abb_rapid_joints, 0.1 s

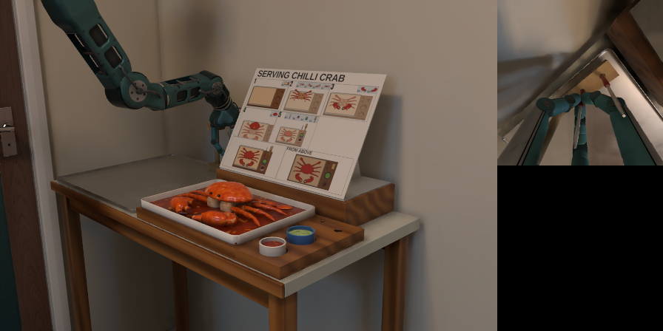R joints -16 25 71 15 -50 159, 590 179 75, 12 7 -99, -84 -53 -14, 3, tips 0 -8 152, 9 5 152, -9 5 152. Torso joints 811. Base. Camera -120 -1235 434, 47 85 -25, 87 -49 -2
MoveAbsJ [-16.4,25.2,70.8,15.3,-50.1,159.2], vmax, fine, tool0;
g_MoveTo 2.6;
Set_thumb [0.0,-7.5,151.9];
Set_index [8.9,5.1,151.8];
Set_middle [-9.5,5.5,152.0];
Set_torso [811.0];
Set_base [0.0,0.0,0.0];

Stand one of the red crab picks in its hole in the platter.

MoveAbsJ [-16.4,25.2,72.1,15.1,-51.3,159.6], vmax, fine, tool0;
g_MoveTo 0.0;
Set_thumb [0.0,1.9,146.6];
Set_index [-3.3,-1.9,144.0];
Set_middle [3.3,-1.6,144.1];
